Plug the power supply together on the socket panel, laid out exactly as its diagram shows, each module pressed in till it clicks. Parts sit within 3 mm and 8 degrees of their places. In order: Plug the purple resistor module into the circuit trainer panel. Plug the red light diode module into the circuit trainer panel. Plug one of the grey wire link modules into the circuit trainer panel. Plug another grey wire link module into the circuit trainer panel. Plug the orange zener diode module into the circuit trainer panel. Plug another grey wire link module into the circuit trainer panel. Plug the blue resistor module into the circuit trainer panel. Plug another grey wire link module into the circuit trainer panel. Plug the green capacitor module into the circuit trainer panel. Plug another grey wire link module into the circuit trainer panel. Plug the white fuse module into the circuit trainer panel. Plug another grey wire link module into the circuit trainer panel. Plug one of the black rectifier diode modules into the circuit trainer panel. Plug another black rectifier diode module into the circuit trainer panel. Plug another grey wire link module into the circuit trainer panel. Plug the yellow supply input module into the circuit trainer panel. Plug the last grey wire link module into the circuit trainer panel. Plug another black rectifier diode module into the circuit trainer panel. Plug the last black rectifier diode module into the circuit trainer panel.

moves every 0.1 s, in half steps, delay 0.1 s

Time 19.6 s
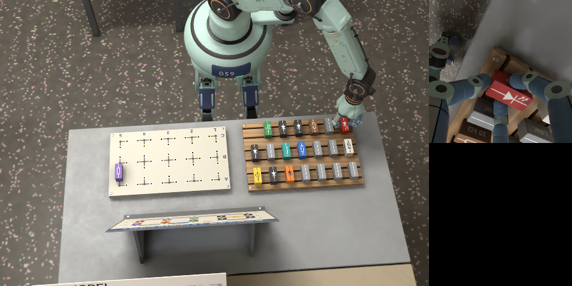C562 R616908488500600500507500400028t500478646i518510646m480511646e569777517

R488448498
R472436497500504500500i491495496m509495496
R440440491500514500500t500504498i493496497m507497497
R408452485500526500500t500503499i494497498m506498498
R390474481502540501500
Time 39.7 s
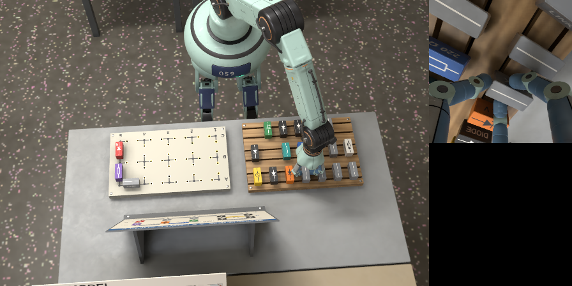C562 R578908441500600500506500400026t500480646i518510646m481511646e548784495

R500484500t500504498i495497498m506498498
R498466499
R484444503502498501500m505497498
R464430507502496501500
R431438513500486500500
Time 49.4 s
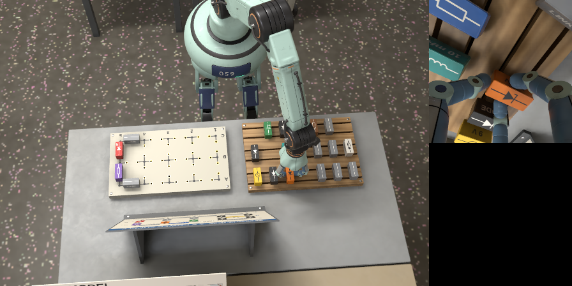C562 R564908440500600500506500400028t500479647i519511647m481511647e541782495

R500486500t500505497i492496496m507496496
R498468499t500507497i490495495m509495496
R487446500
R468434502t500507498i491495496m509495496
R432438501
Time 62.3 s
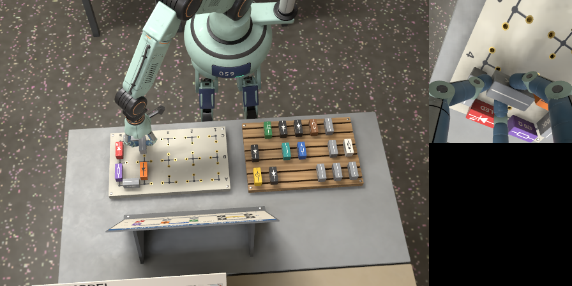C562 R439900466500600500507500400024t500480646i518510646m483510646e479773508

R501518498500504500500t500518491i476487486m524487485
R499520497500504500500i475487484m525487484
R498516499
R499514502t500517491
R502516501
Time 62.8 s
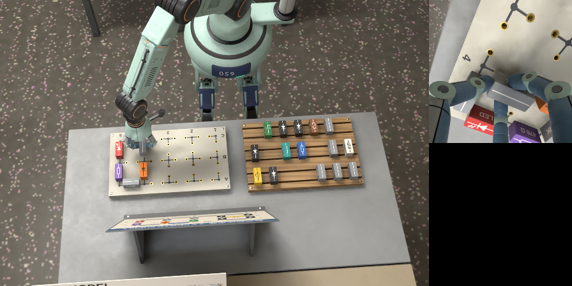C562 R439905466500600500504500400022t500482645i518510645m484510645e477776506

R501520498i475488485
R499526496
R500530494
R502532494t500518490i477488486m523487485
R500526494
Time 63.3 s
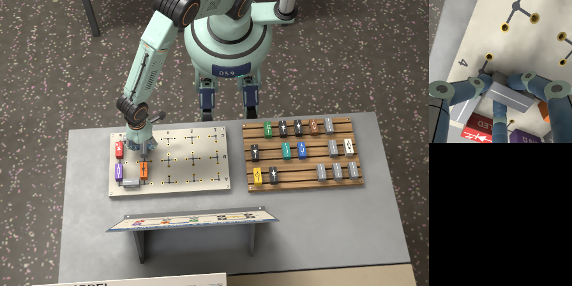C562 R439909465500600500504500400022t500481645i518508644m484508644e476778504

hold
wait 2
R500514500
R499508502t500515494i482492491m517492491
R499506502t500505498i494497497m506497497
R499504502t500499500i501500500m499500500
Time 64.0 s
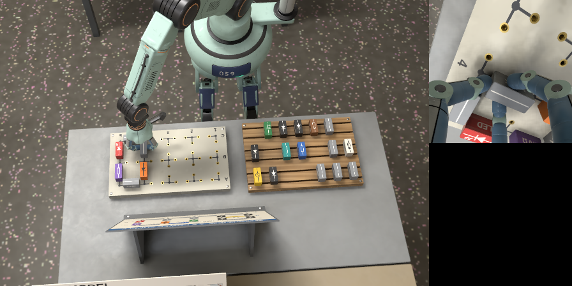C562 R439909465500600500504500400023t500480645i518508644m483508644e476778504

Rt500496500i502501500m498501500
R500500500t500496500i502501500m498501500
R500486500t500497500
R502468501t500499500i501501500
R516450501
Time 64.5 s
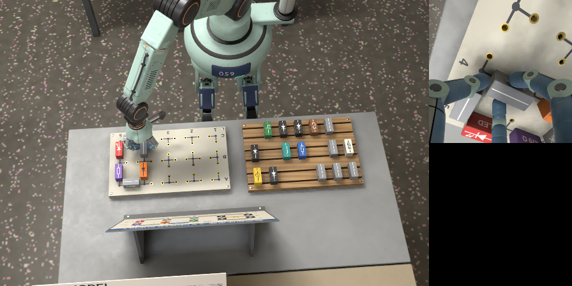C562 R439906466500600500504500400029t500476645i521509644m481509644e477776506

R538440500i501501500m498501500
R574450499t500498501i502503501m497503501
R601468499t500497502i503504502m496504502
R618484500t500496502m496504502
R620496499t500497501i502503501
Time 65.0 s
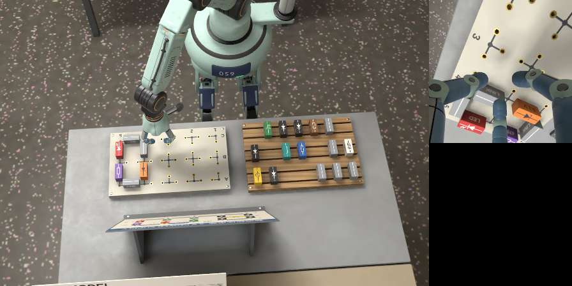C562 R457895465499600500504500400036t500474646i523512646m478512646e488766510

R620500499501498498500
R624500500
R622500500
R622500500
R622500500
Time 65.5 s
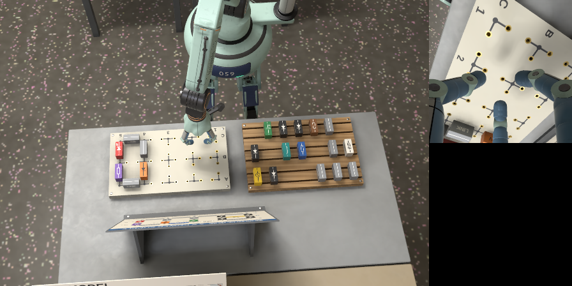C562 R491895465500600500505500400040t500472647i524514646m476514646e505761512

R622500500500498500500
R625500499
R623500498
R623502498
R623502498
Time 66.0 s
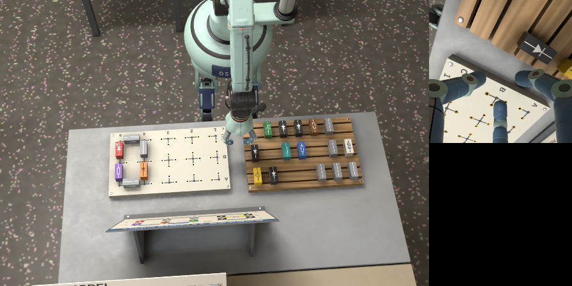C562 R528894464499600500506500400040t500472647i524514646m476514646e522760513

R625500499501498498500
R622500500
R623502498
R616504498
R604508498
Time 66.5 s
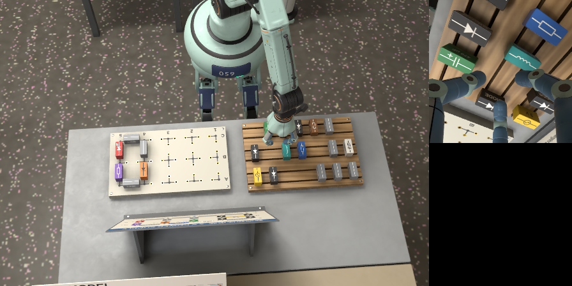C562 R561895464499600500507500400040t500472647i524514646m476514646e537764511

R587516497
R564522498
R540524500
R519522500
R506518500
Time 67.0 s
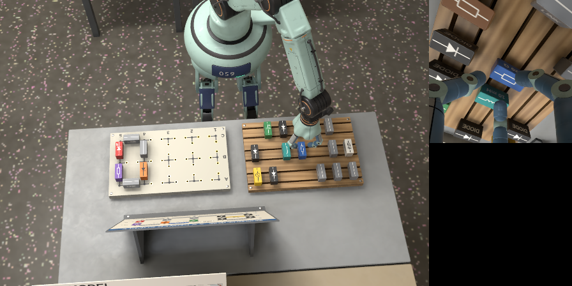C562 R576900463499600500507500400040t500472647i524514646m476514646e545769508

R503510499
hold
hold
hold
R500508500
R500518500
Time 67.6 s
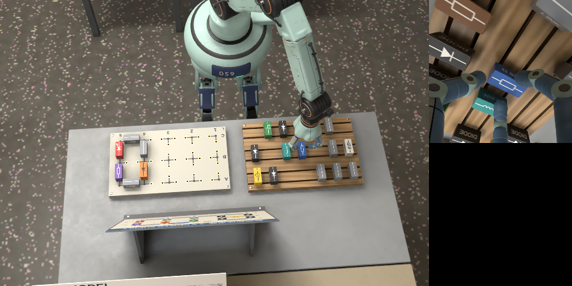C562 R577902463500600500507500400040t500472647i524514646m476514646e546770507

R500524500
R500526500t500506500i495497500m505497500
R500522500t500502500i499499500m501499500
R500516500t500505498i494497498m506497498
Rt500505500i496498500m504498500
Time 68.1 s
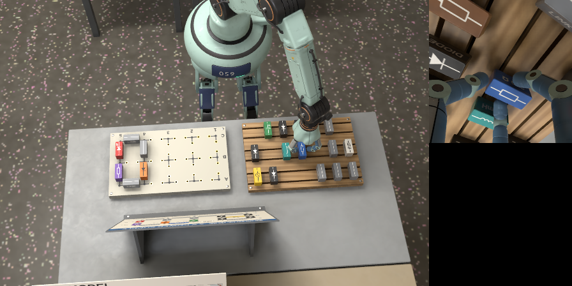C562 R577908463500600500507500400035t500475647i522513646m478512646e548774504

Rt500504500
Rt500503501i498499501m502499501
R500498500t500499500i500500501m501500500
R500486500t500503499i496498498m504498498
R498470499t500506497i491495496m509495496
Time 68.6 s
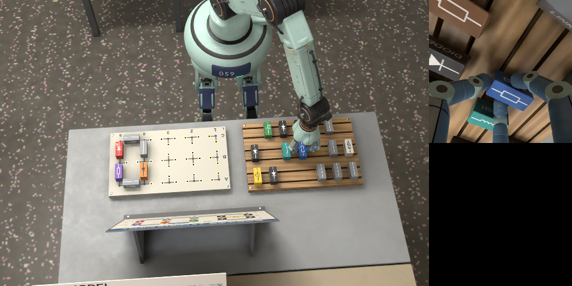C562 R577907463500600500507500400028t500479646i519511647m481511646e547774505

R489448496t500509497i489494495m510494495
R473434493500496500500t500507497
R442438485500484500500
R411454475502472501500
R394476472502464501500
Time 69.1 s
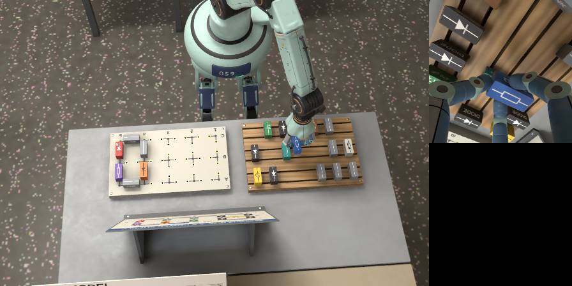C562 R564892460500600500518500402024t500481646i518510646m482510646e537764511

R386492469500458500500
R382498468500454500500
R384500469500452500500
R384502469499452502500
R384502469499454502500
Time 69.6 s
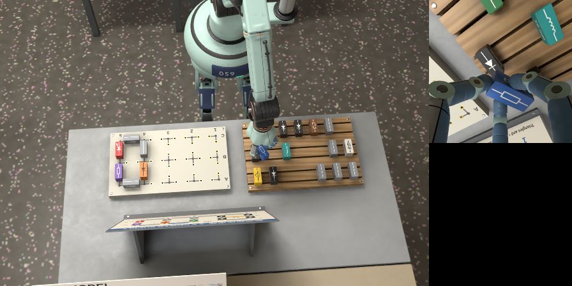C562 R535891453501600500554500416024t500481646i518510646m482510646e526763509

R384502469499454502500
R382500470499452502500
R382500468499452502500
R382502468500454500500
R384502469500454500500
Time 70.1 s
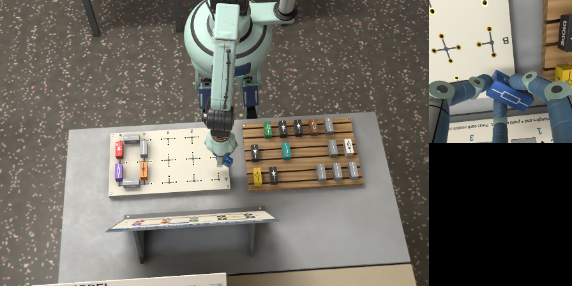C562 R500891444501600501587500451024t500481646i518510646m482510646e509767504

R386500469497454501500
R384500469497452501500
R384502469499452502500
R386504469499456502500
R388506470499460502500m510496496
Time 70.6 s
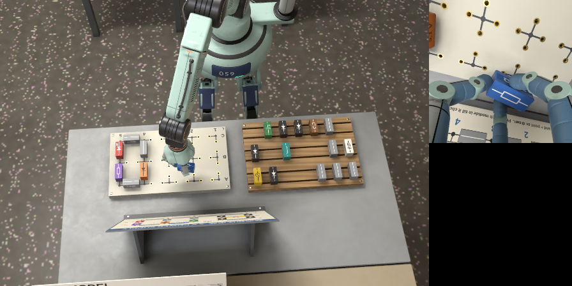C562 R471891437501600500599499489024t500481646i518510646m482510646e498773500

R403514475499472502500
R423524479497484501500
R448530485
R470530490
R487526496
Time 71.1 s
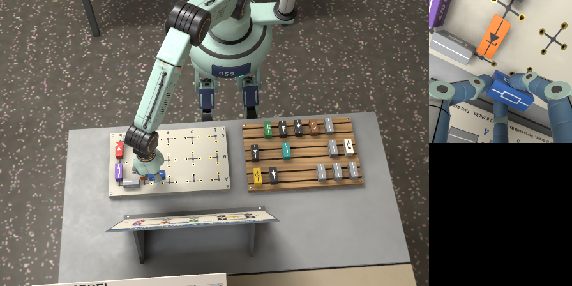C562 R449897432500600500600499507024t500481646i518510646m482510646e485784495

R496520499
hold
hold
hold
hold
R500510500t500509496i488494494m512494494
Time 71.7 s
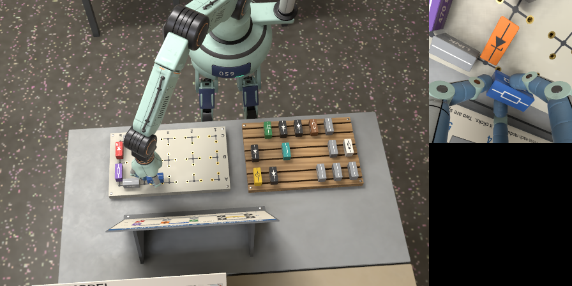C562 R448900431500600500600500507024t500481646i518510646m482510646e484787493

R500518500t500515492i480490488m520489488
R500520500t500518490i476487485m524487484
R500516500t500518491m524487485
R500516500m524487485
R502516501
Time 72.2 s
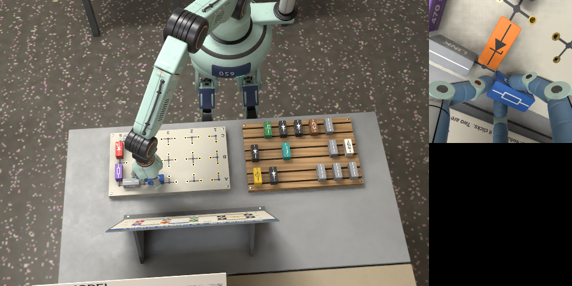C562 R448904431500600500600500507022t500482645i517510645m483510645e483789492

R502520501
R504526501
R506530500
R508532501
R508528501
